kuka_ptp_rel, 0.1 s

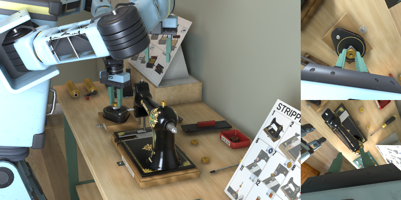R joints 124 55 -90 114 -70 102 -3, 386 -259 351, -1 0 -100, 90 -43 0, 50. L joints 113 25 -124 119 -96 60 -50, 346 105 84, 1 0 -100, -61 80 0, 26. Torso joints 502. Base. Camera -41 -1455 696, 30 89 -35, 95 -32 0

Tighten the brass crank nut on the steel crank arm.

R: PTP_REL {A1 -0.12, A2 0.01, A3 -0.07, A4 -0.02, A5 -0.05, A6 -0.06, A7 -0.05}
L: PTP_REL {A1 0.30, A2 -0.32, A3 -0.54, A4 -0.11, A5 0.25, A6 -0.57, A7 -11.18}
L: GRIP(0.0)
